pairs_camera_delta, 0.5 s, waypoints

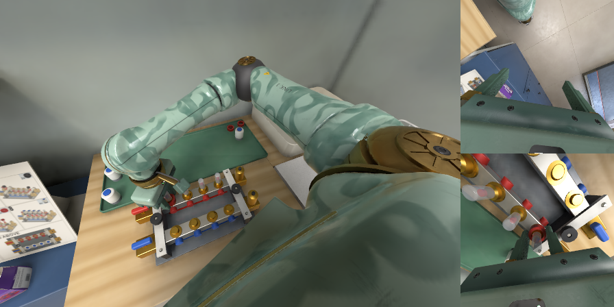R -176 129 446, 2 64 77, -14 76 -63, 33. L -446 394 44, -1 64 76, -31 73 -61, 110. Base. Head -42 50. Camera 1410, 0 -64 -77

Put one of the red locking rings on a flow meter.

R: position x=+0 y=+3 z=+4 rotation rx=+0.0 ry=-0.1 rz=+0.0 grip=+15 | L: position x=+0 y=+0 z=+0 | base forward=+0 left=+0 turn_left=+0.0
